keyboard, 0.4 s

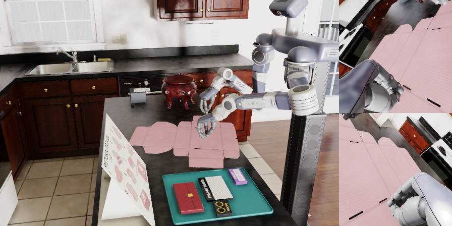R 197 657 1658, -8 100 -5, -87 -9 -48, 0, tips 12 43 121, 22 49 125, 4 51 126, -12 51 122, -27 53 109. L 168 659 1360, -7 100 6, 75 9 -65, 0, tips 12 -44 121, 23 -49 125, 4 -51 126, -12 -51 122, -27 -53 110. Base. Camera 750, -1 37 93, 100 2 0

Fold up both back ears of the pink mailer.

L> z46 thumb -2 46 3 index -2 -48 1 middle 3 10 -41 ring 3 16 -38 little 10 16 -25
